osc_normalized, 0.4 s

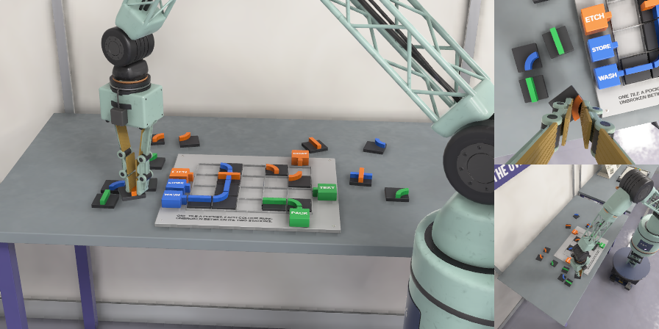R 735 -374 87, 1 0 -100, -93 36 -1, 16. Base. Camera 355 1166 926, 7 -89 -45, -100 -8 0

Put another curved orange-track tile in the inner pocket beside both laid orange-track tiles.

[-0.497, -0.260, 0.005, 0.006, 0.000, 0.447, 1.00, 0.000, 0.000, 0.000]
